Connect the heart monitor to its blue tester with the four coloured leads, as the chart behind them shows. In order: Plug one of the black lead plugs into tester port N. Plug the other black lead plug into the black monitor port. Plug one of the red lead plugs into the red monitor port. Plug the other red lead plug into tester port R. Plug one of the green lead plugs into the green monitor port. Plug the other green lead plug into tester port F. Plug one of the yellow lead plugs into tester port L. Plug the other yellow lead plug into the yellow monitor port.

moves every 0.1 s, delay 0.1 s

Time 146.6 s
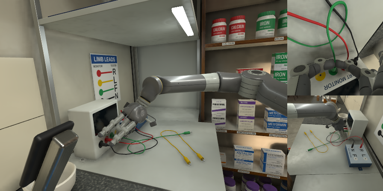C511 R468577408440578483473460413000t500488657i530617663m500508659r470612668e607526404

R491499504i500492505r500497502
R490500504i500492505
R491500504i500492505
Ri500492505m500472480
R492499503i500492504
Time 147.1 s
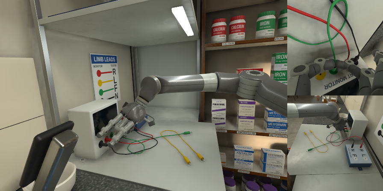C511 R466577409440578483472459413000t500488656i530606670m500509659r470607671e604526403

Rt500517489i500493503
R495499502t500512493i500503498m500480487r500505496
R499498501t500501498i500515492m500496496r500514490
R501498500t500494501i500523486m500507501r500513490
R501499499t500493501i500519487m500509501
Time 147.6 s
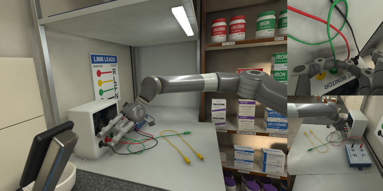C511 R466577409440578483473460413000t500487657i530604672m500509659r470608670e605526403

R501499499t500493501i500513490m500509501
Rm500505501r500506495
Rt500498500m500501500
hold
R501499500t500496500m500503500r500505496
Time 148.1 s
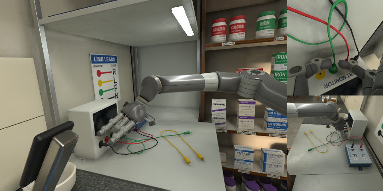C511 R467577409440578483473460413015t500480657i530625657m500518660r470616665e606526403

R503496501t500495500m500506500r500505496e503502501
R506492502r500505496
R511487502t500497501r500505496
R517481502499501499500m500501500r500505496
R527477503498502498500
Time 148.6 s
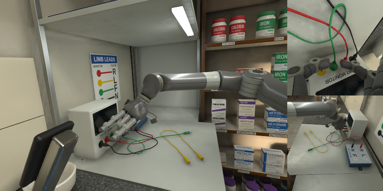C511 R469573410440578483473460413025t500475657i530625657m500523660r470621660e608525403

R535476503497504496500
R542478502495509493500e530477493
R547481502493514490500e531474490
R551487504491519486500e527471486
R551493505490523484500
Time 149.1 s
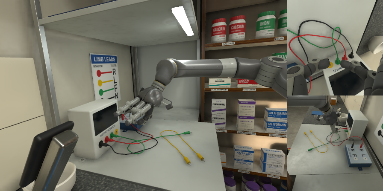C511 R490562411445582485456457421026t500474658i530625657m500524660r470625657e624513400

R548497506490527482500
R545499507491530481500
R539501507492531481500
R534502508494532481500e491475480
R530503509496533482500e486478482
